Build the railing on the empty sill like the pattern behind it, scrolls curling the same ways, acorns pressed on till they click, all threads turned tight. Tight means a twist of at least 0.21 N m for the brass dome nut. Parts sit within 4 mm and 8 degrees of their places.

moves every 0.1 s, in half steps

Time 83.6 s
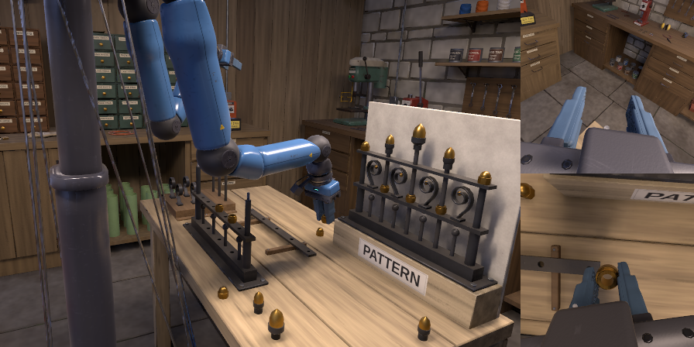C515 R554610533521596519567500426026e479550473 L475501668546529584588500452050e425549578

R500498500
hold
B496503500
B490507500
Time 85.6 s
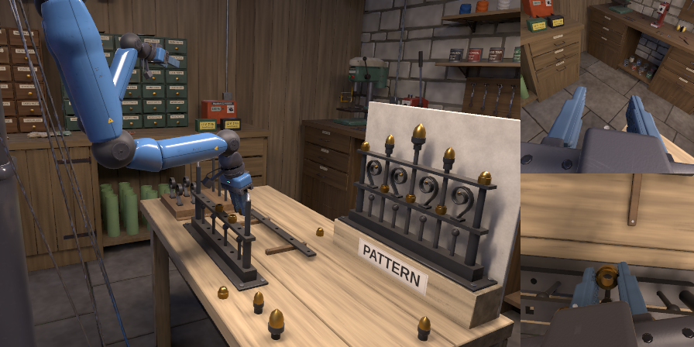C515 R491610544521596519568500426026e417550483 L411501678545529584588500453050e363549588

hold
hold
hold
hold
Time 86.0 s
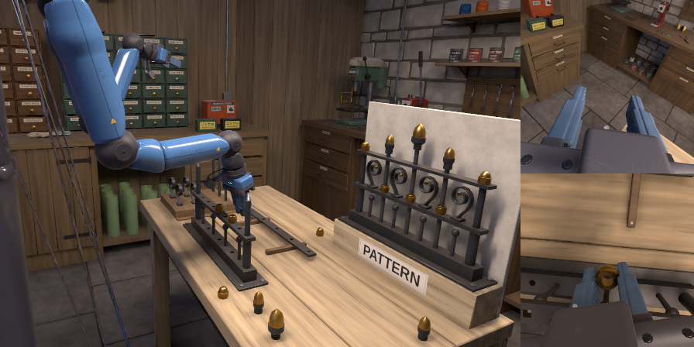C515 R492610544520596519568500426026e417550483 L413501678545529584588500453050e363549588

hold
hold
hold
R503500499
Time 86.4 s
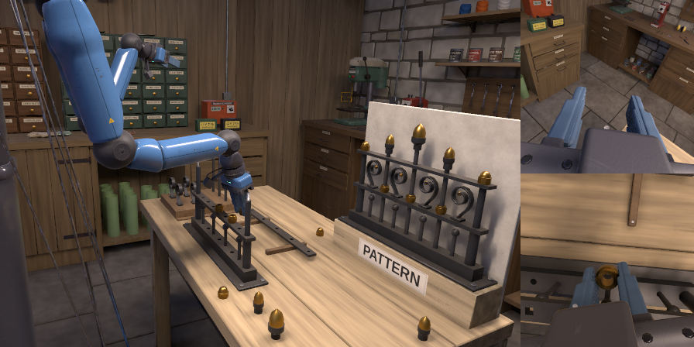C515 R492610544520596519568500427026e417550483 L412501678545529584588500453050e363549588

hold
R486492513500498500500
R462476536501496498500
R442460557500492496500
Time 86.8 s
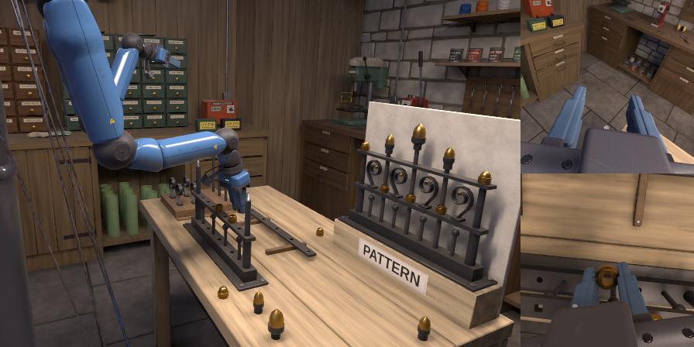C515 R490609546520596519568500427026e416550483 L412501678545529584588500453050e363549588

R432448568500488496500
R423454572501482498500
R415474570501474503500
R418498563500472504500
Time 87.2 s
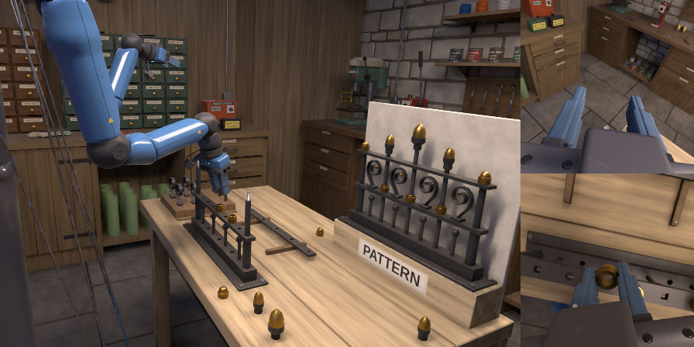C515 R471599562519596522578499438026e412550485 L412501678545529584588500453050e363549588

R435518549500478504500
R458532532500488504500
R481538515
R495532504
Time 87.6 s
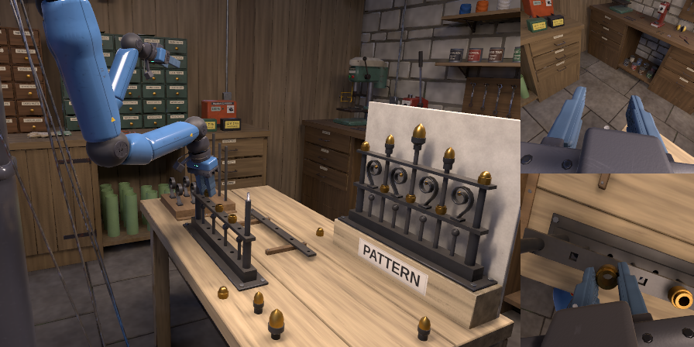C515 R461605570515596523584500446026e411550488 L412501678545529584588500453050e363549588

hold
hold
hold
hold
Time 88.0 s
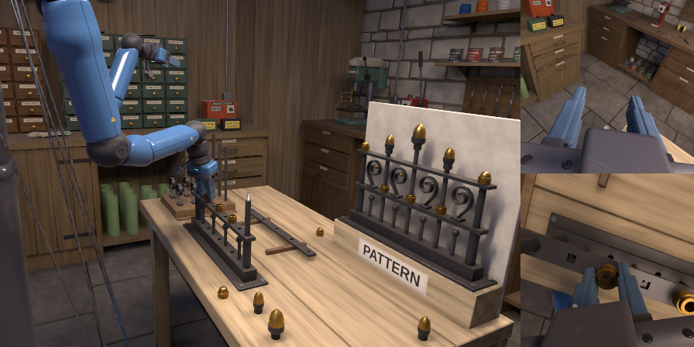C515 R461607570515596524584501446026e411550488 L412501678545529584588500453050e363549588

R500508500
R502516501
R502510501
hold
R499502497
